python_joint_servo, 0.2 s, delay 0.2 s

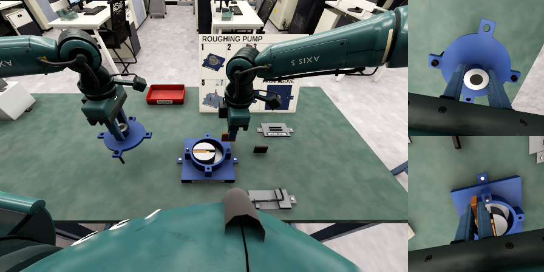R joints 111 11 -118 92 -69 66 -28, 449 -12 115, 1 0 -100, -99 -17 -1, 7. L joints 116 67 -115 121 -82 85 -30, 377 289 152, -2 0 -100, -99 -16 2, 34. Torso joints 421. Base. Head 10 49. Camera 107 13 486, 65 11 -75, 17 -99 0
right.servo_j([1.932, 0.189, -2.067, 1.605, -1.208, 1.160, -0.488])
right.gripper.move(0.007)
left.servo_j([2.019, 1.177, -2.007, 2.111, -1.424, 1.478, -0.518])
left.gripper.move(0.034)
torso.move(0.421)
base.move(0.000, 0.000, 0.000)
head.move(0.170, 0.852)

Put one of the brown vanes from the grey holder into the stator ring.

right.servo_j([1.917, 0.104, -2.072, 1.632, -1.225, 1.112, -0.381])
right.gripper.move(0.000)
left.servo_j([2.022, 1.179, -2.004, 2.114, -1.421, 1.482, -0.517])
left.gripper.move(0.000)
head.move(0.170, 0.851)
